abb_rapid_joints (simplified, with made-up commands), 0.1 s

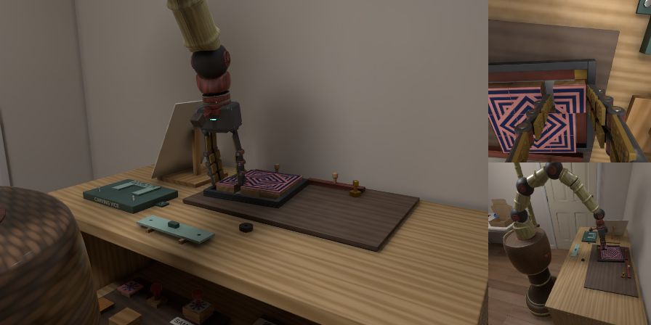R joints -19 31 28 84 -6 27 8, 663 203 55, 18 1 -98, -26 96 -4, 54. Torso joints 281. Base. Camera 14 -480 319, 70 68 -24, 69 -72 -1
MoveAbsJ [-18.9,30.9,27.5,84.3,-6.0,27.2,8.4], v10, fine, tool0;
g_MoveTo 54.2;
Set_torso [281.3];
Set_base [0.0,0.0,0.0];

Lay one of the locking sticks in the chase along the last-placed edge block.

MoveAbsJ [-21.4,30.9,27.9,83.5,-16.7,29.3,19.9], v100, fine, tool0;
